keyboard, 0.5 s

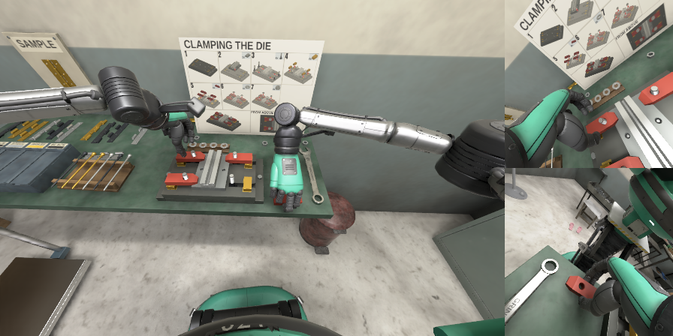R 102 412 239, 0 100 0, 3 0 -100, 27, tips 15 25 125, 24 67 125, 7 67 125, -10 40 66, -21 39 60. L -185 325 357, -2 100 -1, 0 -1 -100, 42, tips 15 -18 124, 24 -75 125, 6 -75 125, -10 -40 66, -21 -39 59. Base. Camera 427, 1 76 65, 100 -1 0

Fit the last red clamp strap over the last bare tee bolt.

R> a2 r12 e2 x18 thumb 3 25 -10 index -2 -13 -4 middle -1 -11 -5 ring 0 0 -4 little 0 0 -3
